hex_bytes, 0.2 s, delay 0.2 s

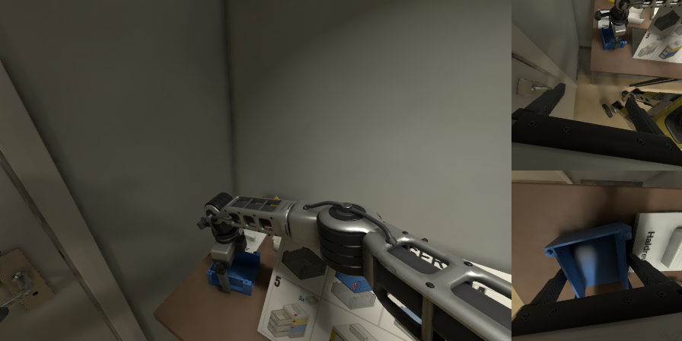R -61 507 374, 11 99 -3, 27 0 96, 110. L -314 219 140, 30 87 39, 79 0 -62, 110. Base. Head -5 27. Camera 1385, 0 46 89, 100 0 0

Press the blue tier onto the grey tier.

8008008008008008005B1800800800800800800000800800800800800
